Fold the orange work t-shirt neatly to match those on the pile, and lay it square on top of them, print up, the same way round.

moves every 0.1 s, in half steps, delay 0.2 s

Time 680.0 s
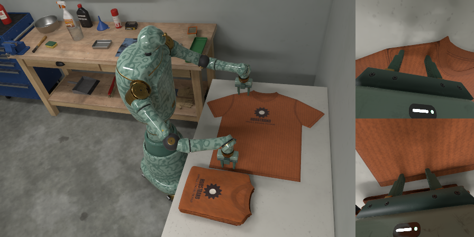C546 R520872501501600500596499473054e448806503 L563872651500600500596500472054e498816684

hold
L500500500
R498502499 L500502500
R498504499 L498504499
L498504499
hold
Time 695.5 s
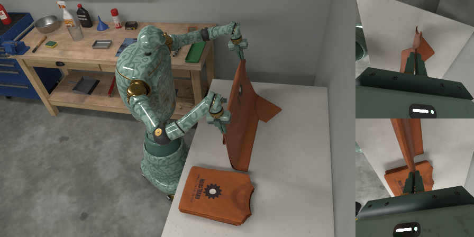C546 R517798505520598494594479473004e443774487 L560799655520598494594479473006e507779708

R485448507497500490500 L483448506497500490500
R480444508497500490500e489480494 L482444508497500490500
R479442509496500488500e488478493 L479442509497500490500
R475440510496500488500 L476440512496500488500
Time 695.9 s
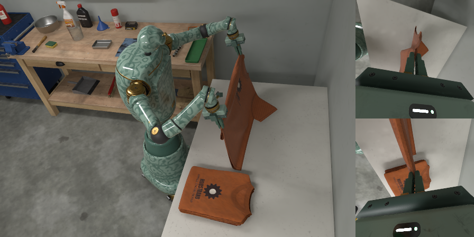C546 R514789506527596492592472474004e441770485 L557789657527596492592472473006e506774711

R472438511496500488500 L472440513497500486500
R469438514497500486500 L467440513497500486500
R465442515497500486500 L465440513497500486500e478462530
R462444516495500485500 L463442514495500485500
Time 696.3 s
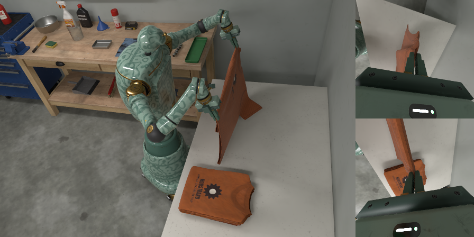C546 R509776508536593490589463475004e437764483 L551776659536593490589463474006e503767716

R460446515495500485500 L460446515494500487500
R460450517497500486500 L459452519497500486500
R457456518497500486500 L455456517497500486500
R453458519497500486500 L453458519496500488500
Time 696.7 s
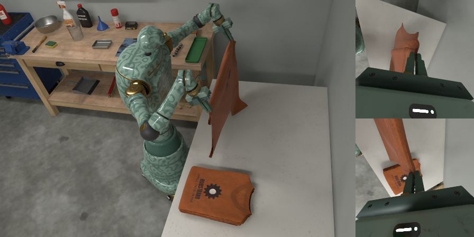C546 R501764512546588487584452476004e431758481 L543764662545588486585453475006e498760722

R448460519496500488500 L448460519496500488500
R446462520496500488500 L446462520496500488500
R444464520496500488500 L444464520496500488500
R441466521496500488500 L441466521496500488500
